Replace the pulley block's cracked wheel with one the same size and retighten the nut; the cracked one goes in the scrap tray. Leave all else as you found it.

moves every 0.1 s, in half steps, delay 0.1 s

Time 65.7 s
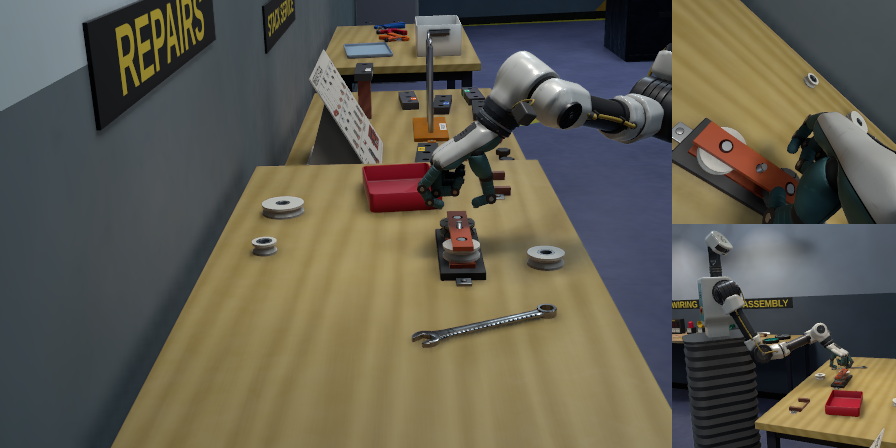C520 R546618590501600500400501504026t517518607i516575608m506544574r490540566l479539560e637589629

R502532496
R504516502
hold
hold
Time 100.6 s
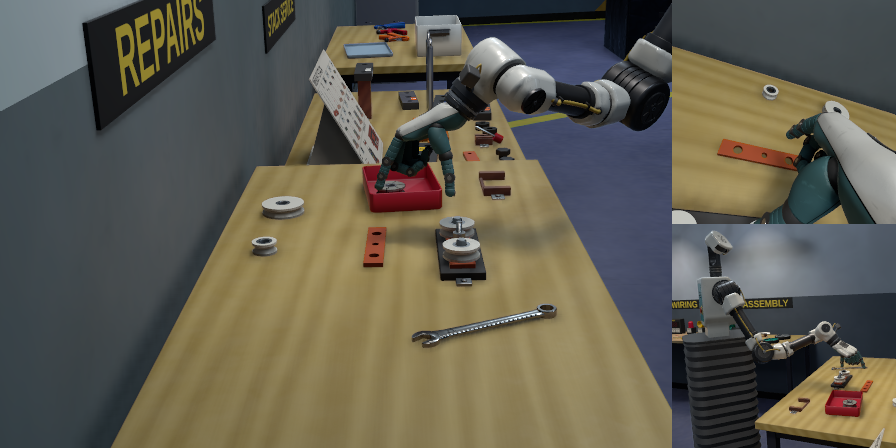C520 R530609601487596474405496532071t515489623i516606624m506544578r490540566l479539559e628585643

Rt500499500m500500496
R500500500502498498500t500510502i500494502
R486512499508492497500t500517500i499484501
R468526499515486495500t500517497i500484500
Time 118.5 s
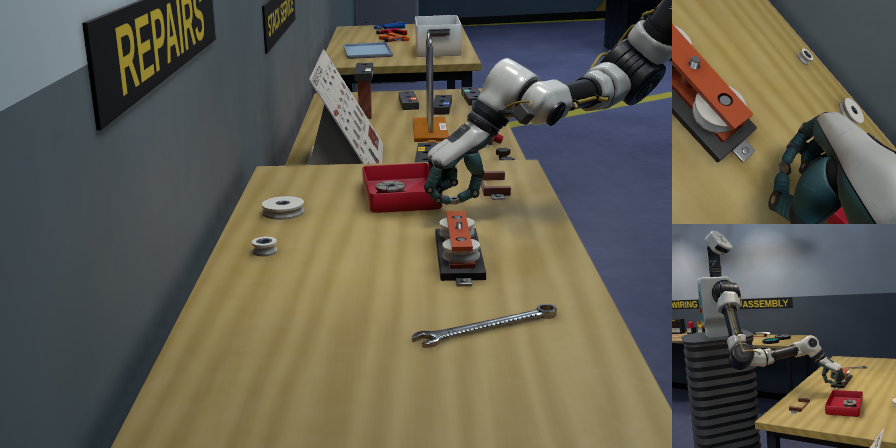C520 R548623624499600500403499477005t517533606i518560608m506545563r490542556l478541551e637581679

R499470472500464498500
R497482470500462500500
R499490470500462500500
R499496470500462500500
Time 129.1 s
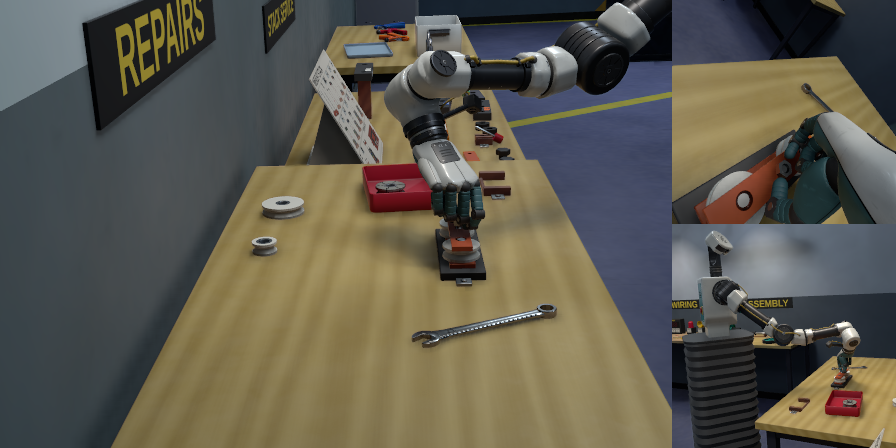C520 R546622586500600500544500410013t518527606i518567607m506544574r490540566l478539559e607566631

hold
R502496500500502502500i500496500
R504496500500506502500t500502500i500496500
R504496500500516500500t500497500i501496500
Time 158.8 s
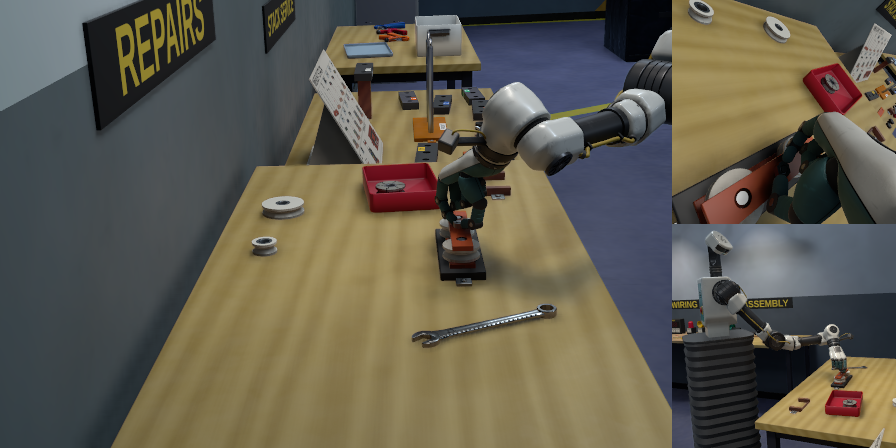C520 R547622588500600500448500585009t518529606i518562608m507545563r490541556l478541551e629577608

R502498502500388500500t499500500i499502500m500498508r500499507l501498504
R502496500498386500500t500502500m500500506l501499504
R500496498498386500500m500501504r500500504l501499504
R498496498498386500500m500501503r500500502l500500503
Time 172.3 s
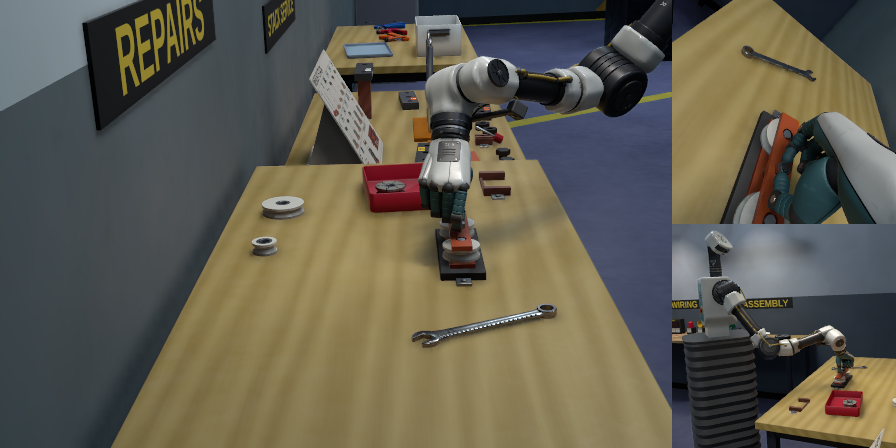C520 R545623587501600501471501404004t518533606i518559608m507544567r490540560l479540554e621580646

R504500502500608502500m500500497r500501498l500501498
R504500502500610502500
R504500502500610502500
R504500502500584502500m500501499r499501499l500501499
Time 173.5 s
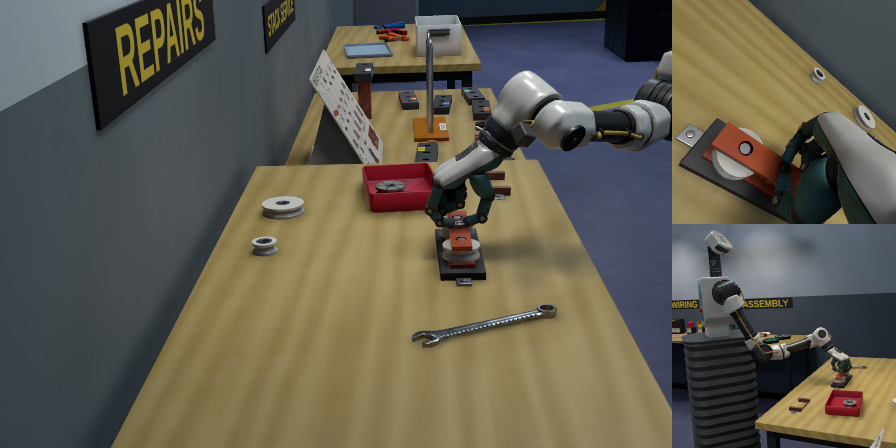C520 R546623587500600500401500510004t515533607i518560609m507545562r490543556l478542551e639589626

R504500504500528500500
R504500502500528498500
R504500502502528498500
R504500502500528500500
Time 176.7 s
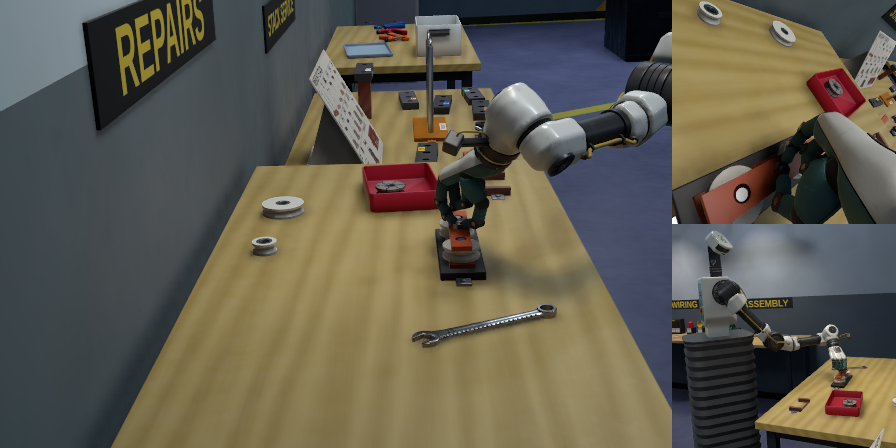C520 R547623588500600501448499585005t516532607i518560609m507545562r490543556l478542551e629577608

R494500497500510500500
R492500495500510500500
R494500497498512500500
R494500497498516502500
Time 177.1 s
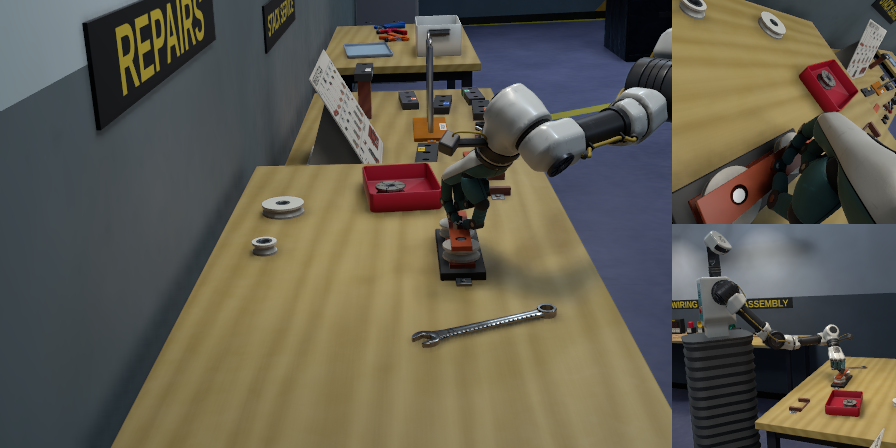C520 R548623588500600501454499589004t519533607i518558608m507545562r490543556l478542551e628576606

R494500497500522500500
R492500495500522500500
R492500497500518500500
hold
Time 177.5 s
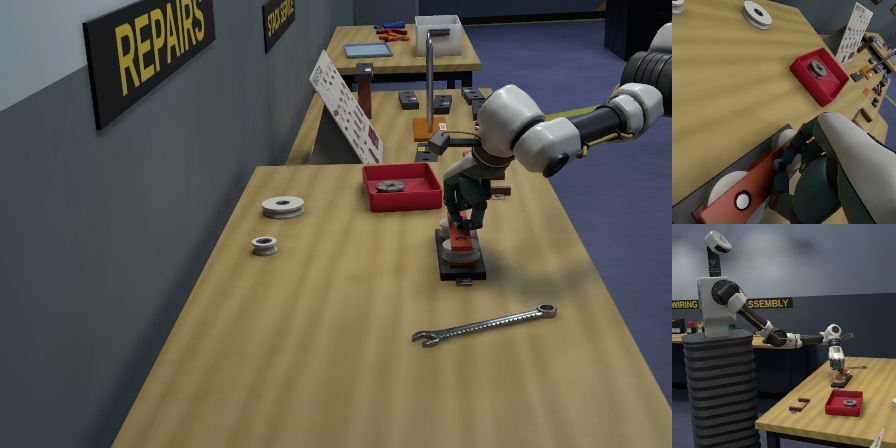C520 R548623588500600501466500594004t517533607i518559608m507545562r490543556l478542551e626573604

R494500497500506500500
hold
hold
R500498498500500500500
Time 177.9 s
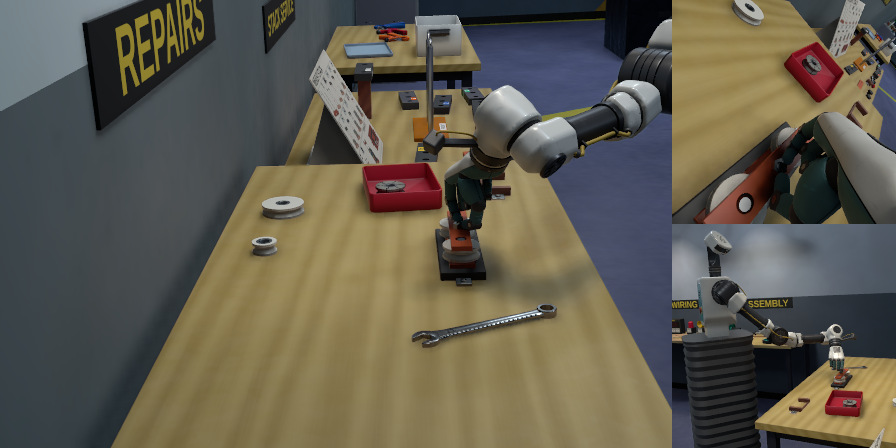C520 R548623588500600501470499595003t517533607i518559609m507545562r490543556l478542551e625572604

hold
hold
hold
R502498498
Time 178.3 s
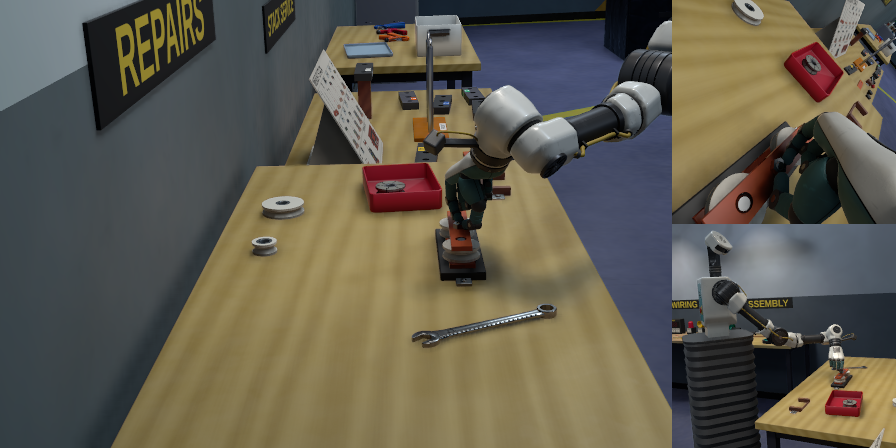C520 R548623588500600501470499595003t518533607i518558608m507545562r490543556l478542551e625572604

hold
hold
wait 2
R502496500
hold
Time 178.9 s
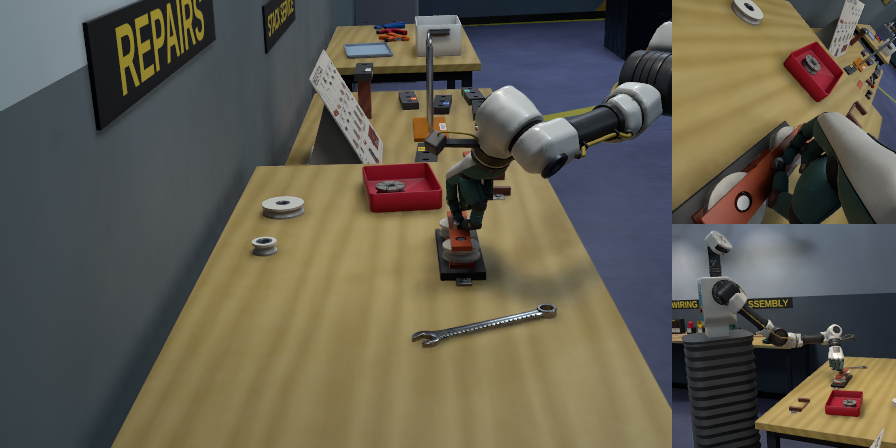C520 R549623588500600501470499595003t519533607i518558608m507545562r490543556l478542551e626572604

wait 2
Rt504521488i504482488
R496498498t502510495i502491496
R490498497t500499500i500501500
R488500497t500497500i500502500
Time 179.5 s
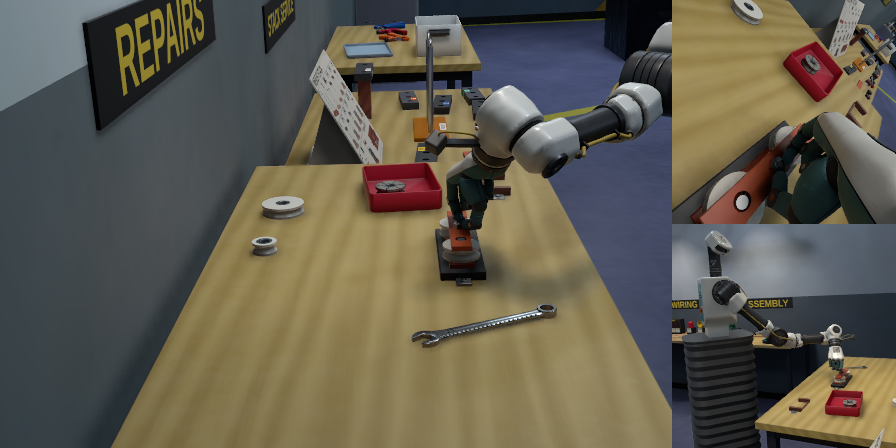C520 R549623588501600501470499595003t520533607i518558609m507545562r490543556l478542551e626572604

Rt501495500i499505499
R494498499t501492501i499509499m500499504r500499502l500499501
Rt500493501i499509500m500498507r500498506l500498505
Rt498494500i499507500m500498508r500499505l500499504
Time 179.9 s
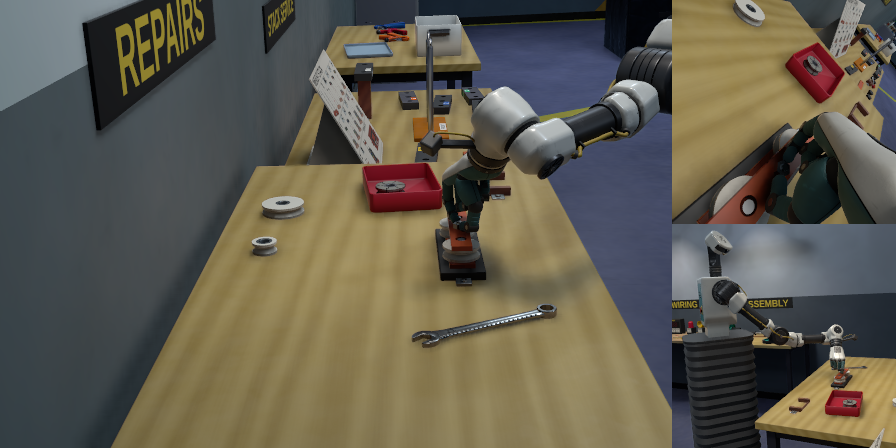C520 R547623588500600501470499595010t519528607i518563608m507545563r490543556l478541551e624571603

Ri500501500m500500506r500499503l501499506
Rt498501499m500501505r500499506l501499505
Rt500508498i501493498m500501502r500499504l501499503
Rt501515495i502488495m500500498r500500501l500500499
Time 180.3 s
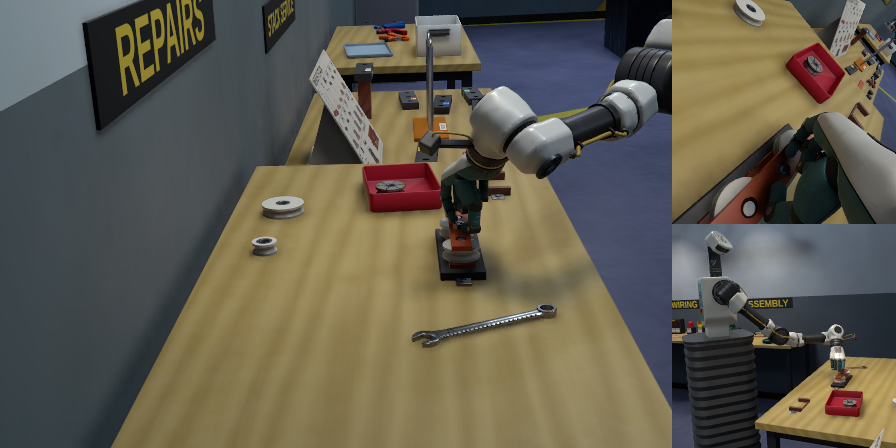C520 R547623588500600501470500595017t517523607i517568608m507543572r490541562l479539557e624571603

Rt502519493i503484492r500500497l501500497
Rt500497501i499504502m499500500r500500499l501500500
Rt500495502i499507504m500500502r500500502l500500502
Rt500494502i499508504m500500502r500500502
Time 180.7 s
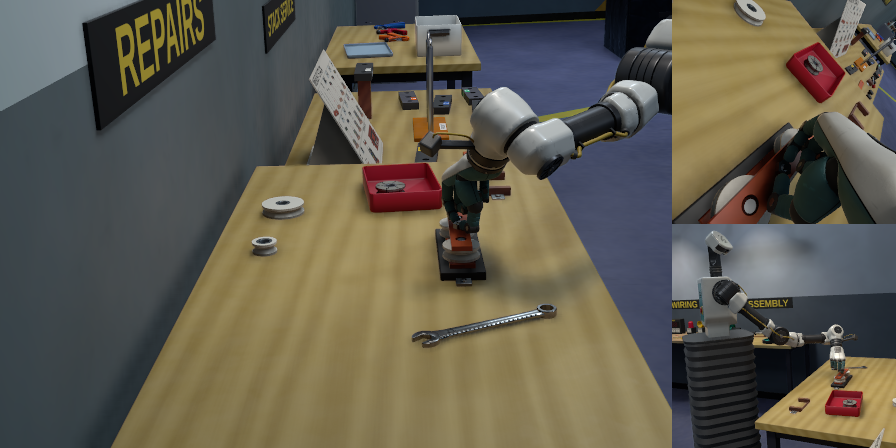C520 R547623587501600501470500595005t517532605i518561605m506543570r490540562l479539556e624571603

Ri499504501m500500502r500500502
Rt500499500m500500502r500500502l500500501
R502498498t500501500
R502496496498498502500i500499500
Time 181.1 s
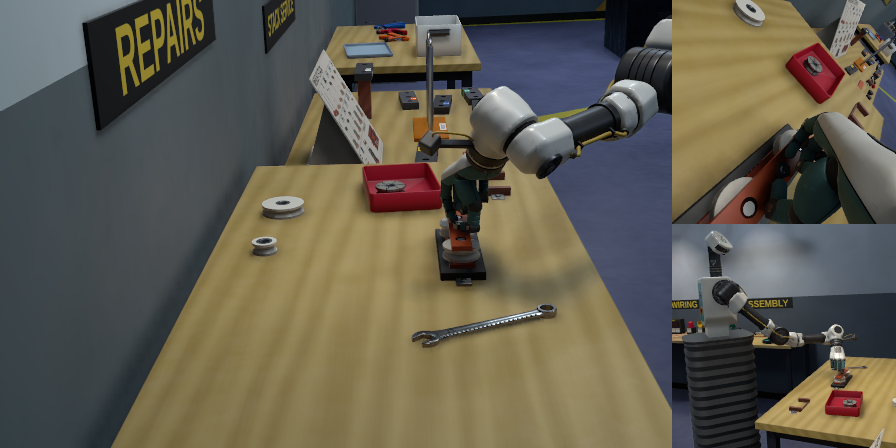C520 R547623588500600501470499596014t517526607i517568608m506543574r490540566l478539559e624571603

R502494498498492502500i500499500
R502492500498482500500
R502492500500452500500
R502494502500416500500
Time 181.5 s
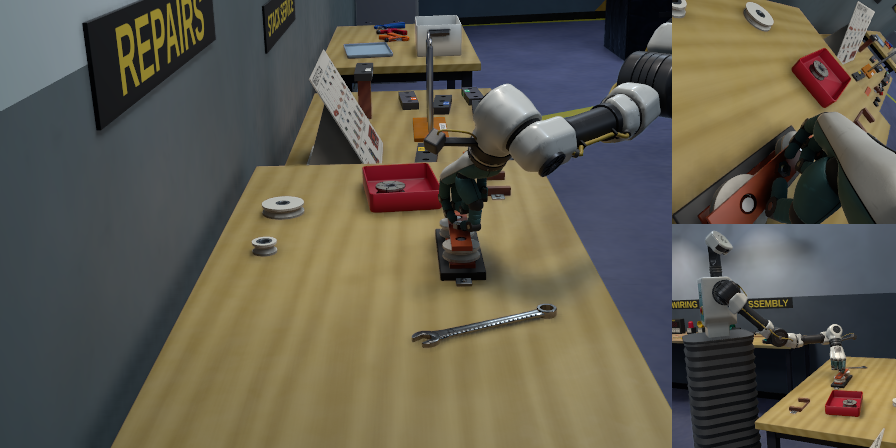C520 R547623587500600499461501592013t517527607i517567608m506543574r490540566l478539559e626573605

R502496502500392502500
R500494502500388502500
R500496502500384502500
R500498500500386502500
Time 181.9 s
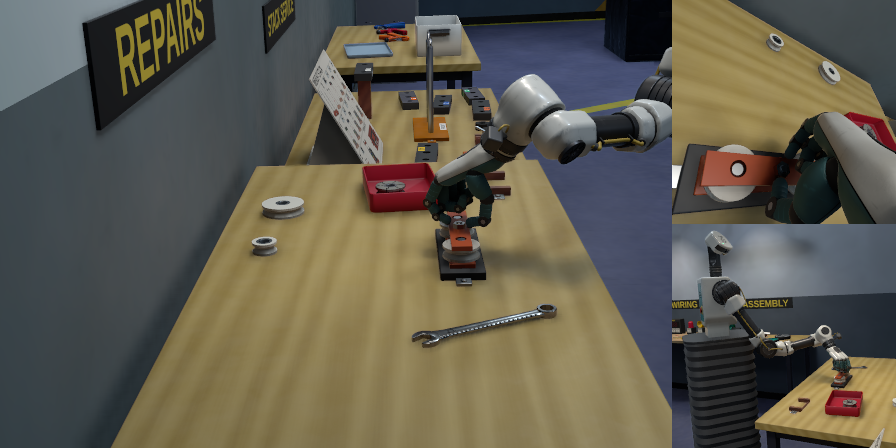C520 R546622588500600500405500532013t517527607i517567608m506543574r490540566l478539559e638587621

R500498498500386502500
R500498498500386500500
R500498498500400500500
R500498498498420500500
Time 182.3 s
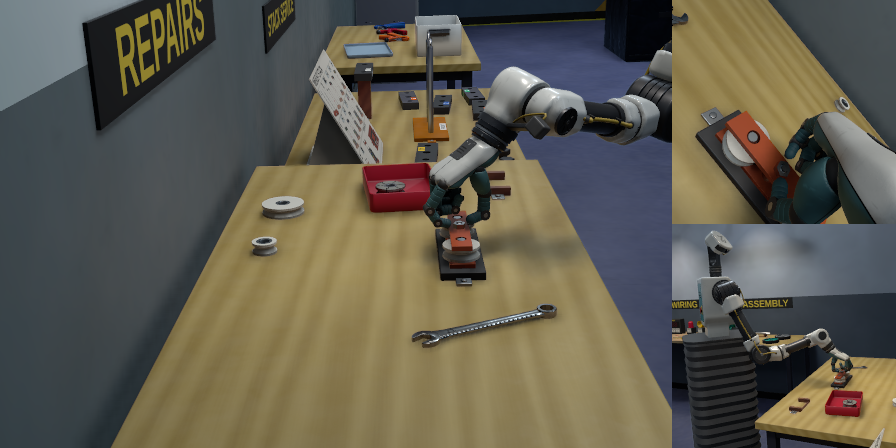C520 R546622588500600501407500464013t517527607i517567608m506543574r490540566l478539559e637589634

R500498496498450500500
R500496498498478500500
hold
hold
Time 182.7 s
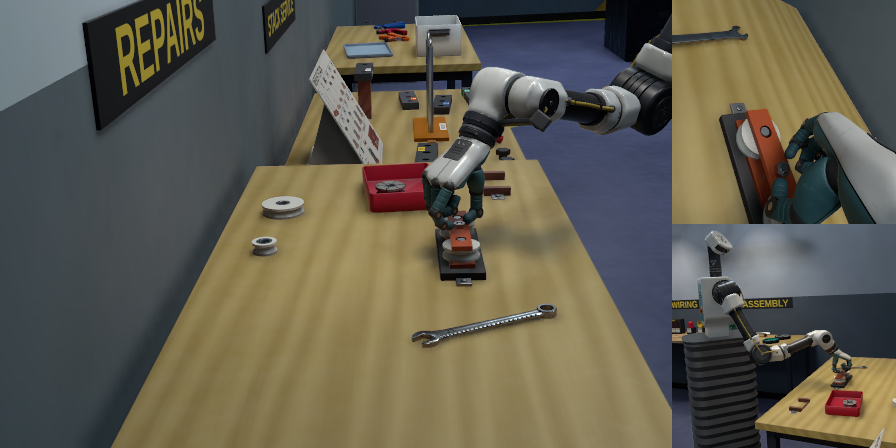C520 R546623587499600500422499438013t517527607i517567608m506543574r490540566l478539559e632588643

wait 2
R502500500t500502500i500498500
R502500500502500498500t500504500i501495500
R504500498
R502498498t500503500i501495500
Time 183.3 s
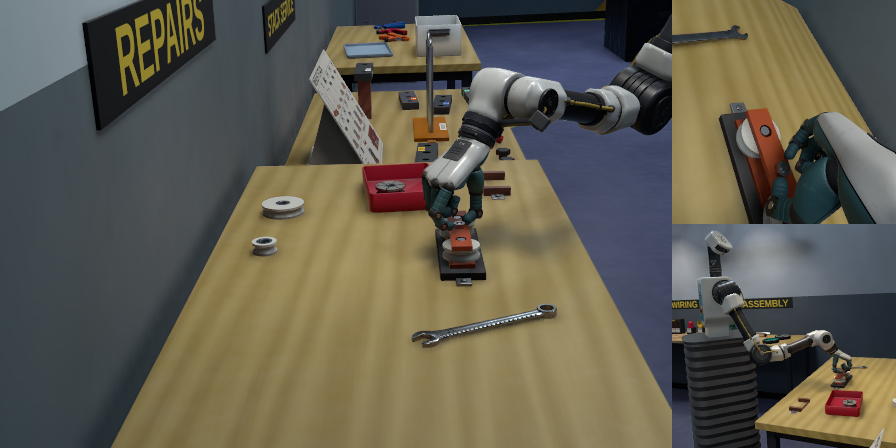C520 R546623588500600500421500438010t517529607i517565608m506543574r490540566l478539559e632587643

Rt500502500i500495500
Rt500502499i500495500
Rt500498499i500499500
Rt500502498i500497498m500500499r500500499
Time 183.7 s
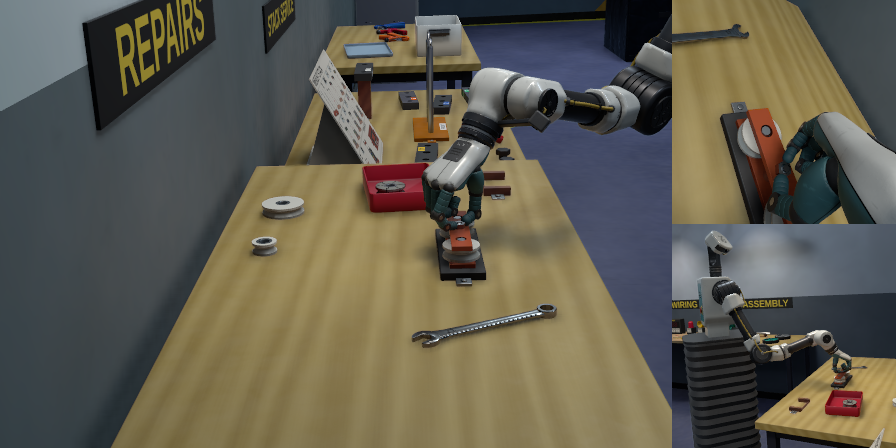C520 R546623587500600500421500438005t517531607i518560608m506543574r490540566l478539559e632587642

Rt500506497i501494496m500500497r500500497l501500497
Rt501512494i502488493
R504498500500500502500t502518490i504483489m500500497r500500497
R504498500500504502500t503520488i505481487m500500497r500500497l501500498
R504498500500510500500t503522487i505479486m500500497l501500498
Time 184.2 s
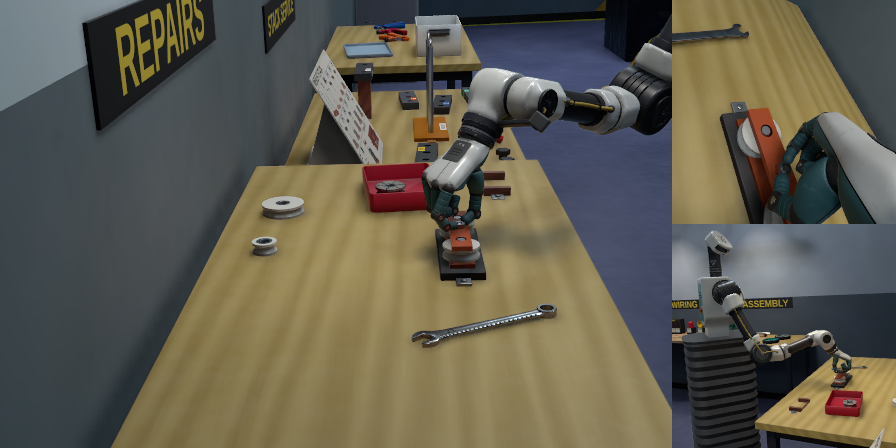C520 R546623587500600500421500438004t517532606i518560607m507543571r490540563l479539557e632587642

R502498500500516500500i505478486m500500497r500500497l500500498
R502498500500520500500m500500497r500500497l500500498
R502498500500522500500i505478485m500500497l500500498
R502498500500524500500m500500497r500501497l500501498
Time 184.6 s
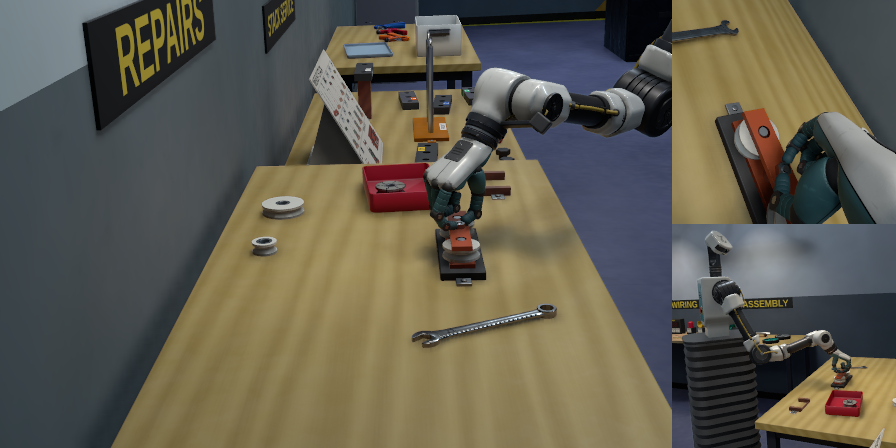C520 R546623587500600500416500446004t516533607i518559608m507543567r491540560l479539554e634588641

R502500502500524500500
R504500502500524500500m500501498l500501499
R502500502500524500500r499501499l500501499
R502500502502526500500
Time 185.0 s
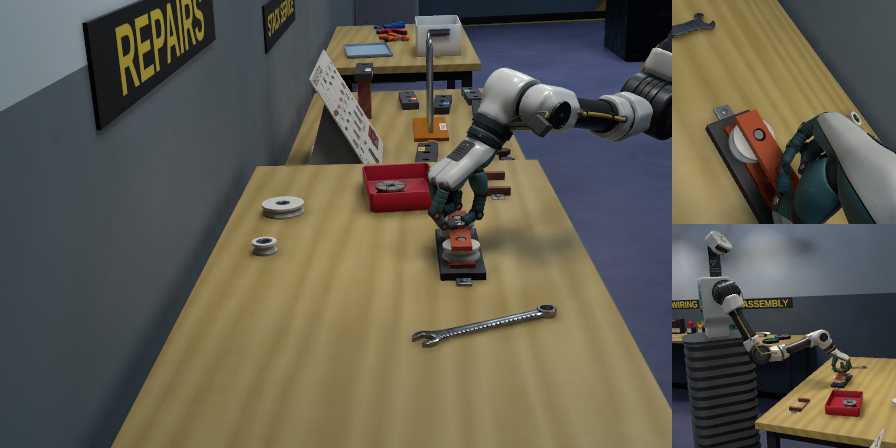C520 R546623587500600500408500460004t514533607i519560608m507544564r491541557l479540552e636589638

R502500502502524500500
R502500504500516500500t508522486m500501499r500501499l500501499
R502500504500512500500
R502500504500510500500
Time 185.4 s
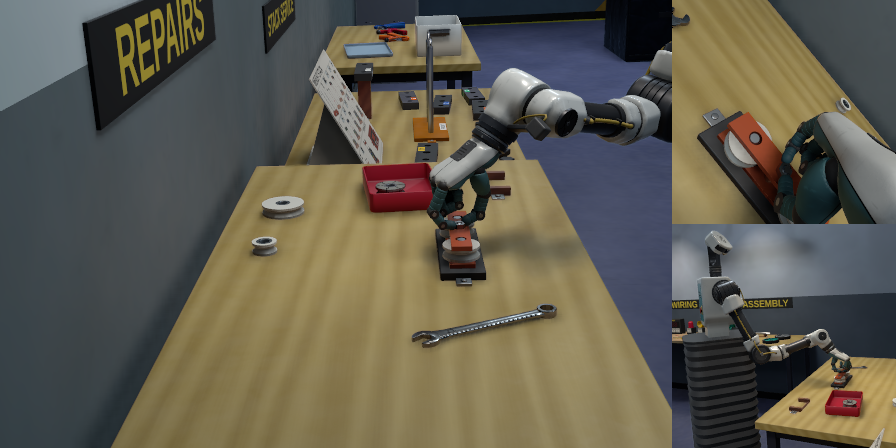C520 R546623587500600500404500473004t512533607i519560609m507545563r490542557l478541551e637589634

R502500504502510500500
R502500504502510500500
R502496500500498500500
Rt511522485r500501500
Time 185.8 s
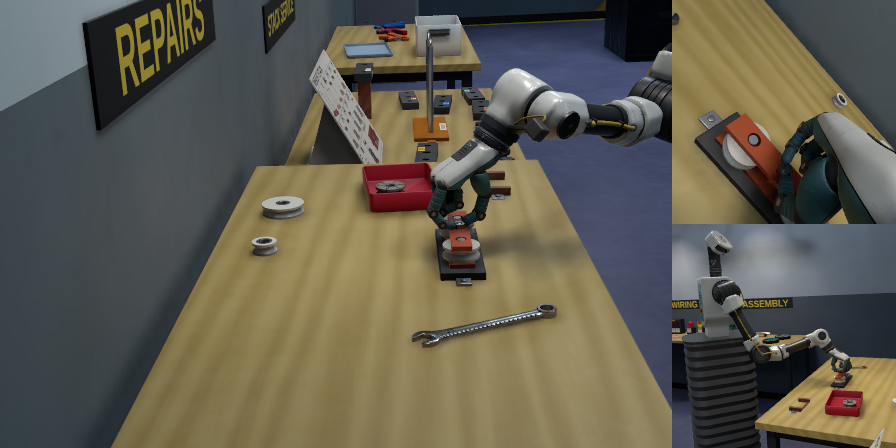C520 R546623587500600500402500479004t512533607i519560609m507545563r490542556l478542551e638589633

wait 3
Rt506512493i502488493
Rt500499500i500499500
Rt500498500i500502500
Rt499495500i499505500
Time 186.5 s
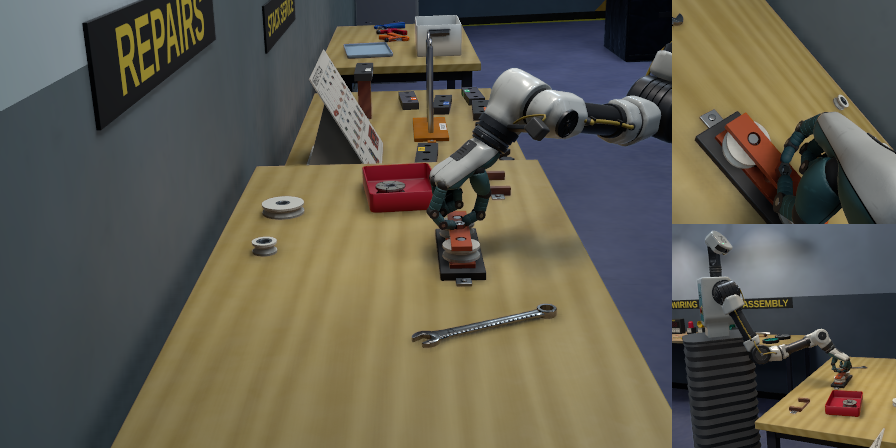C520 R546623587500600500403500476005t513533607i520560609m507545563r490543556l478542551e637589634

Rt501493500i499508499m500499503r500499502l500499501
Rt503494500i498506499m500499506r500500504l501497503
Rt504498499r500499504l501498505
Rt503501500i499500500m500500506r500497504
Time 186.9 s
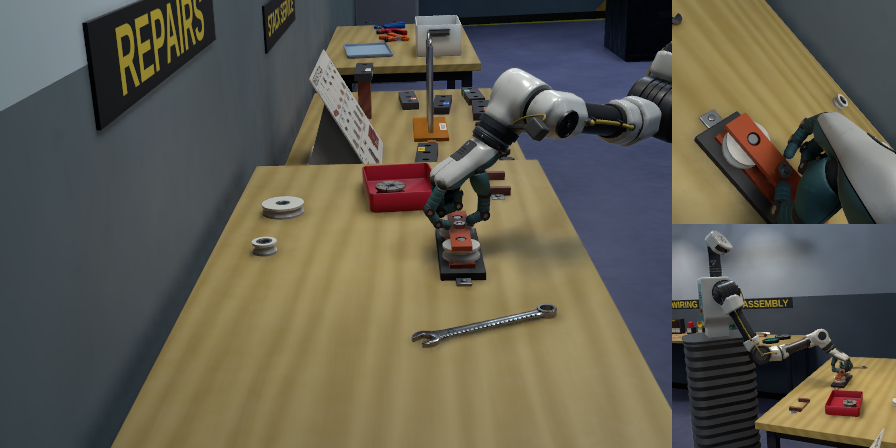C520 R546623587500600500403500477015t514526607i518567608m507544567r490542559l478540553e638589633

Rt502502500i500499500m500500505r500497504l500500502
Rm500499505r500499504l500500503
Rr500501504
Rr500500502l500500503
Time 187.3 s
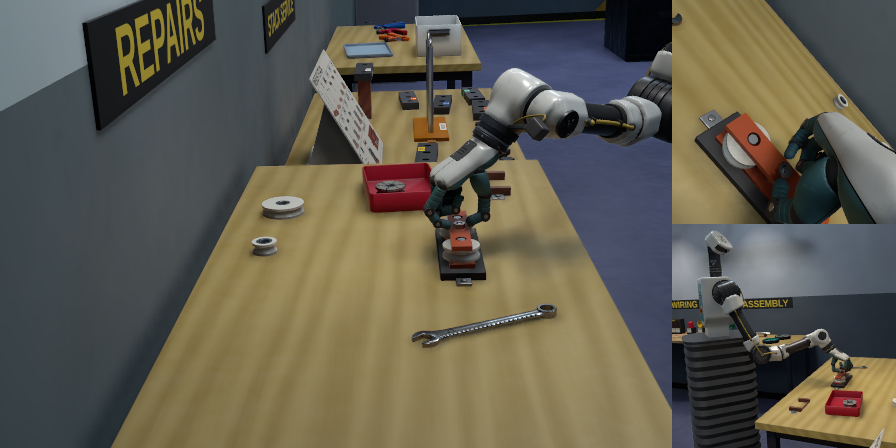C520 R546623587500600500403500477013t516527607i517567608m507544573r490540564l479539557e638589633

Rr500500502
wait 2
R502486500t500498500i499502500
R502474500
R502462500
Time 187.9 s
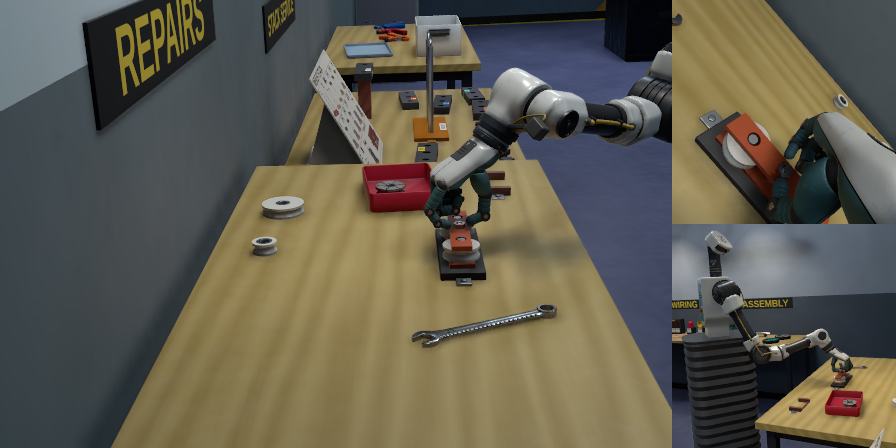C520 R546622587500600500403500477013t517527607i517567608m507543574r490540566l478539559e638589633

R504462498
R504474498
R502488498
hold
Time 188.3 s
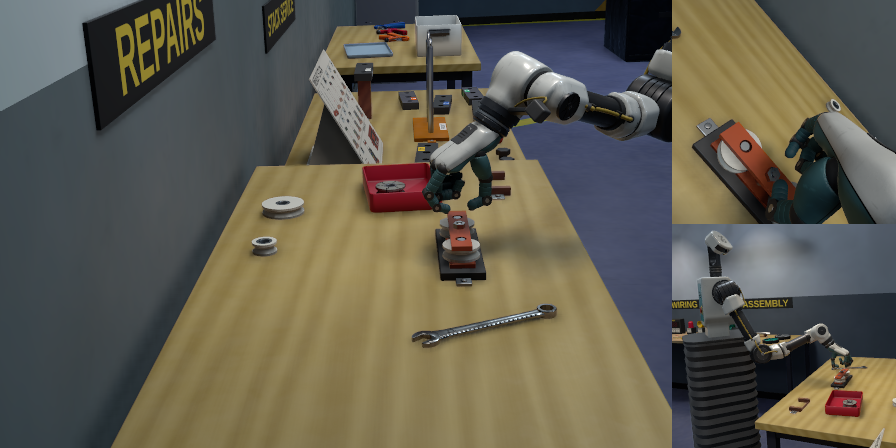C520 R546616587500600500403500477015t517526607i517568608m507543574r490540566l478539559e636589633

hold
R502496500
B503500500
B510499500
B521498500
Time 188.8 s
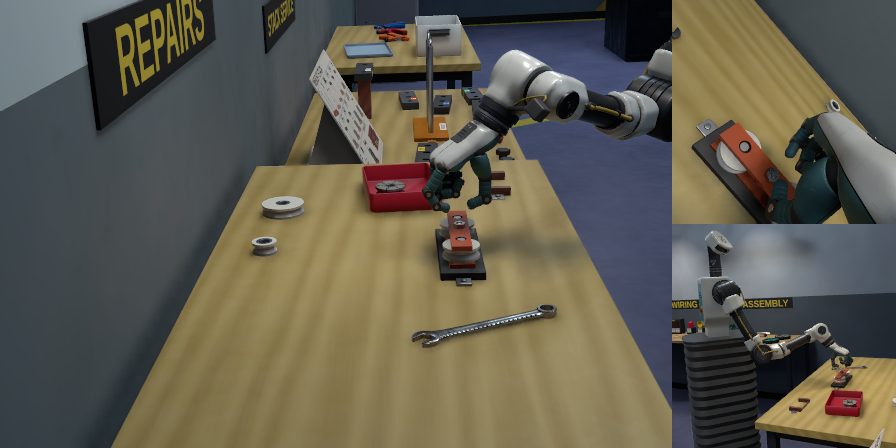C520 R546616587500600499403499477015t517526607i517568608m507543574r490540566l478539559e636589633

B531497499
B537497499
B540497499
B540497499
